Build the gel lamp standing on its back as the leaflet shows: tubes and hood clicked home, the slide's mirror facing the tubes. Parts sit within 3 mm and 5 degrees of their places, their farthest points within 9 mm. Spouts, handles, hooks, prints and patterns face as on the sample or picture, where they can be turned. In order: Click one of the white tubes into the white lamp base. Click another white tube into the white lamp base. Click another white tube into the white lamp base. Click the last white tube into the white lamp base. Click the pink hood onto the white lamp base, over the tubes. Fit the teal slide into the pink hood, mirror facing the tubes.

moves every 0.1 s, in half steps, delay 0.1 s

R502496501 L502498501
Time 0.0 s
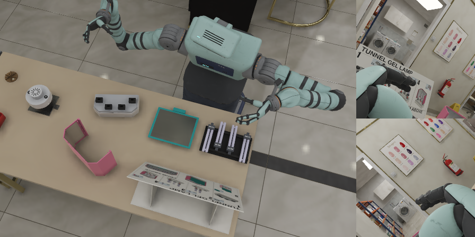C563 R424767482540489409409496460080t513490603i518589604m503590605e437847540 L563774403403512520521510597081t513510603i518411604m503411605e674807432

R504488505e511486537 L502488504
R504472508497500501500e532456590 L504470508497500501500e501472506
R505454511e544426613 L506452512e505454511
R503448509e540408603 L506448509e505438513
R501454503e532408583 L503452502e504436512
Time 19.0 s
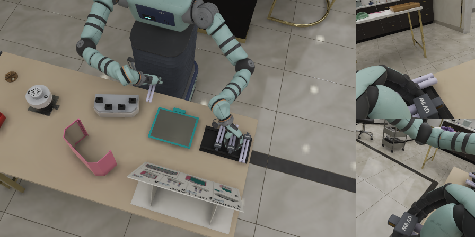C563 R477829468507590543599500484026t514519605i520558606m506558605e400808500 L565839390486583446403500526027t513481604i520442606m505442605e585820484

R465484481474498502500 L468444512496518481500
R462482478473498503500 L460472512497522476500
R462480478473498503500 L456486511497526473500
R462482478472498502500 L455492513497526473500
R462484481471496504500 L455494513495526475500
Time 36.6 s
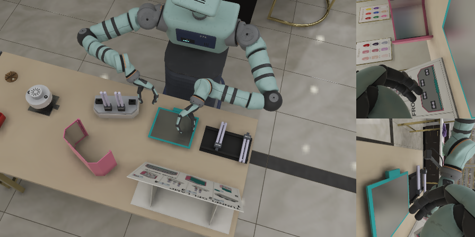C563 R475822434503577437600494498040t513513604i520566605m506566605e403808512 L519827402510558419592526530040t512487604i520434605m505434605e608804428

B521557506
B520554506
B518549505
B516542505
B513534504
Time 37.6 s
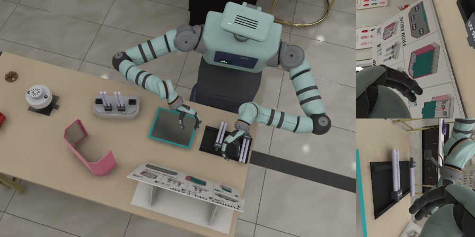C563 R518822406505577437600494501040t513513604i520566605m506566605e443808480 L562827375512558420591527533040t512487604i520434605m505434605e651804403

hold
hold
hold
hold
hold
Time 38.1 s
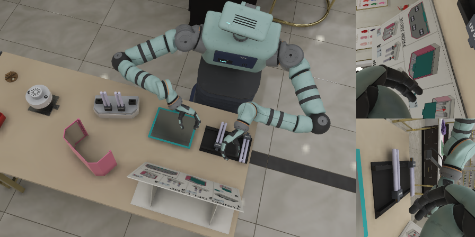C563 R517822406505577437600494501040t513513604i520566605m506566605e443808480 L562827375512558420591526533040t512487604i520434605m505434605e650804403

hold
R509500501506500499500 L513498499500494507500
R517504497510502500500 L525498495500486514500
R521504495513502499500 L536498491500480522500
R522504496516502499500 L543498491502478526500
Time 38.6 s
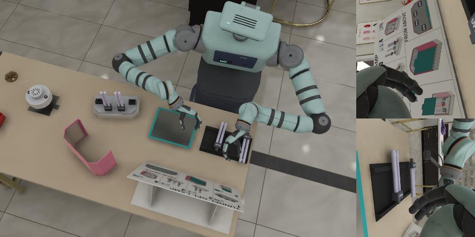C563 R519823405505580440600494500040t513513604i520566605m506566605e444808478 L564827374513559420587531537040t512487604i520434605m505434605e652806404

R525504495516504499500 L545500492501476527500
R528506495518504498500 L546498490501474527500e524526519
R529506493520504499500 L544498489501474527500e522522518
R532506493520504499500 L544500489501474527500e521526519
R533506494519504496500 L546500490501474527500e521528519
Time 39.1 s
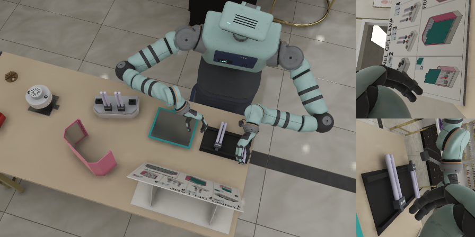C563 R526826404504589454600493495040t513513604i520566605m506566605e448809468 L576828371515564424566551556040t512487604i520434605m505434605e659813410

R533506494519504496500 L546498490501476527500
R533506494520502499500 L544498489501474527500
R533504494520502499500 L544498489501474527500
R533504494519504496500 L546500490499474526500
R533504494519504496500 L546500490499474526500e512522521
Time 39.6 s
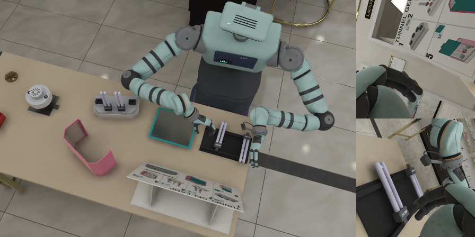C563 R535829402505596472599493491040t513513604i520566605m506566605e455809456 L589828368515569429535563569040t512487604i520434605m505434605e665821416

R533504494521504498500 L543498491501474527500e511520520
R535504495520504499500 L543498491501474527500e508522520
R538502495518504498500 L544500489501476527500e508526520
R538502495519504496500 L544500489501476527500e506526519
R538504495521504498500 L546498490501474527500e504526519
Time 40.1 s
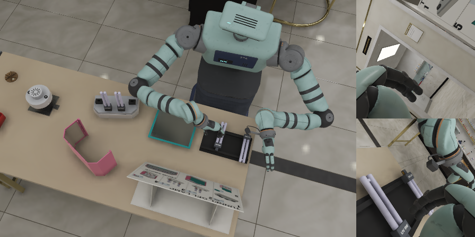C563 R545830401506599491599493486040t513513604i520566605m506566605e464810447 L601829365513573433500568574040t512487604i520434605m505434605e668828422

R538502495518504498500 L546496490499474526500e501524520
R538500495518504498500 L545498492501474527500e498524520
R538500495519504496500 L543500491501474527500
R539502496519504496500 L544500489501474527500
R539502496520504499500 L544498489501474527500
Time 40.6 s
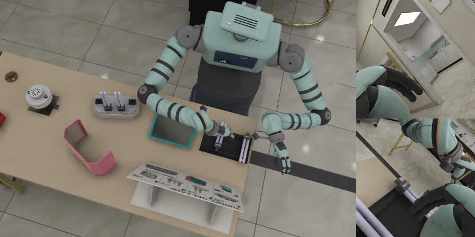C563 R555832399508599511598494481040t513513604i520566605m506566605e474811439 L614830361509577437464562570040t512487604i520434605m505434605e669835428

R539500496520504499500 L543498491499474526500
R542498495519504496500 L545498492500474524500e492518512
R542498495519504496500 L545498492502476526500
R541498497518504498500 L543500491501476527500
R538498497518504498500 L544498489501474527500
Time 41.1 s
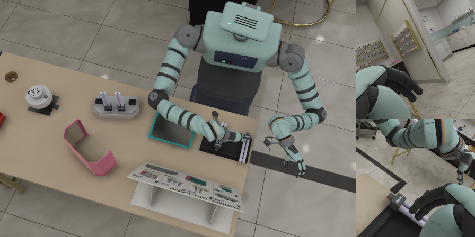C563 R567833398510595530597497476040t513513604i520566605m506566605e486811433 L626830358503579439434548558040t512487604i520434605m505434605e667841433

R536498498517504497500 L543498491501474527500
R530498499514502497500 L542498492499474526500e482512502
R526498498511502498500 L540498491500476524500
R523498499508502498500 L532498493501482520500
R522496500508502498500 L521496498501486513500
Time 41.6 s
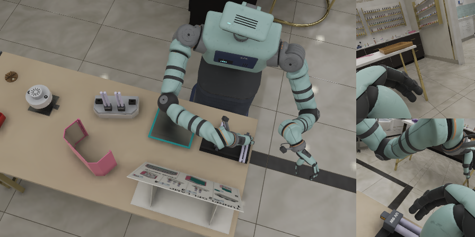C563 R577833397513589545596500474040t513513604i520566605m506566605e496810430 L638831355497579439412527540040t512487604i520434605m505434605e661846435

R513496502506502499500 L510496500
L502496501499498502500
hold
hold
hold
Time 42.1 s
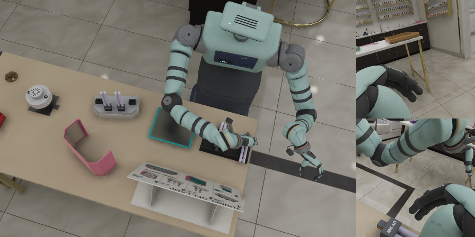C563 R580833397513587548596500473040t513513604i520566605m506566605e499810429 L641831354495579439408521534040t512487604i520434605m505434605e659847435

hold
R496496502 L496496502
R495496504 L495496504
hold
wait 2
R510514507
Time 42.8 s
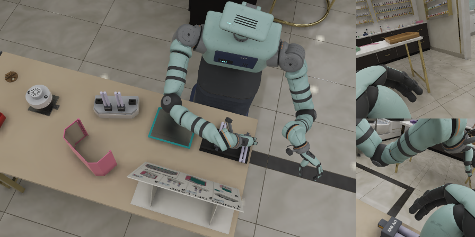C563 R580833397514587548596500472040t513513604i520566605m506566605e499810429 L641831354495579439408521534040t512487604i520434605m505434605e659848435

R520532514501500498500
R521538519
R515536520500502500500t500503500i500498500m500498500
R509530518t500505500i500496500m500495500
R503522517t500505500i500496500
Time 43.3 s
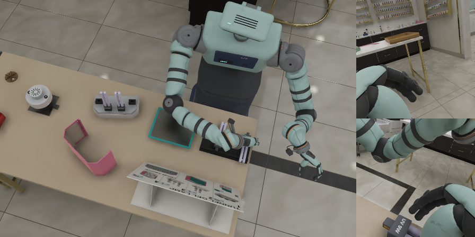C563 R584842401514586549596500472038t513514604i520565605m506565605e500816431 L641831354495579439408521534040t512487604i520434605m505434605e659848435

R500510510t500504500i500496500m500496500
Rt500504500i500496500m500496500
Rt500499500m500498500
Rt500501500i500501500m499500500
Rt500509498i500498500m499497499
Rt501517496i499494499m500493498
R498494503t502520494i499491498m500491497
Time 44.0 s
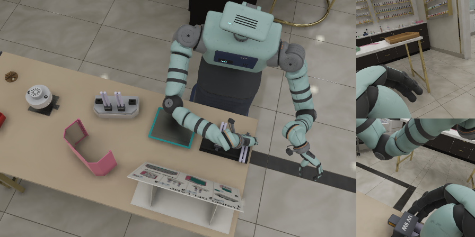C563 R585844402514586549596500472029t513518604i520561605m505560605e500818432 L641831354495579439408521534040t512487604i520434605m505434605e659848435

R499478504i499491498m500490497
R501458503t501519495i499490498m499489497
R501442503
R502436504497498501500
R505450506496498499500
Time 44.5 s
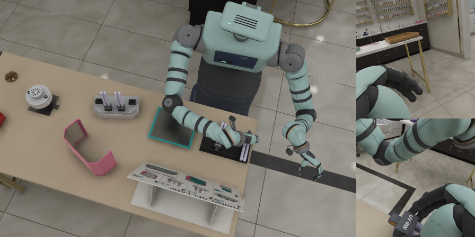C563 R585837402514586548596500472026t513520604i520560605m505559605e500814430 L641831354495579439408521534040t512487604i520434605m505434605e659848435

R507468507493500500500
R505484506
hold
hold
R498496503
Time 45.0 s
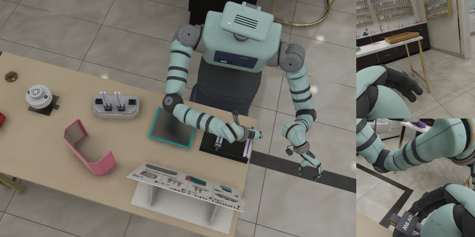C563 R586829403514588545596499472026t513520604i519559605m505559605e500810429 L641831354495579439408521534040t512487604i520434605m505434605e659848435

hold
B498495499
B495486497
B492476494
B488467491
B485459489
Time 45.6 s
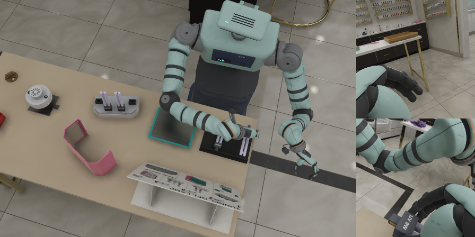C563 R581830406514588545596500471026t513520604i519559605m505559605e494810433 L635832357494579439409520535040t512487604i520434605m505434605e653848437

B482453488
B480447487
B478442485
B477439484
B477438484
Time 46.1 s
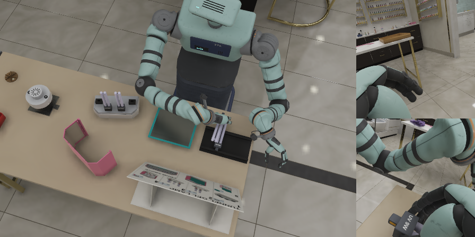C563 R551829422516588544594499467026t513520604i519559605m505559605e466810453 L603831371491579440411521540040t512487604i520434605m505434605e625848450

B477438484
B478441485
B479445486
B481449487
B484455488
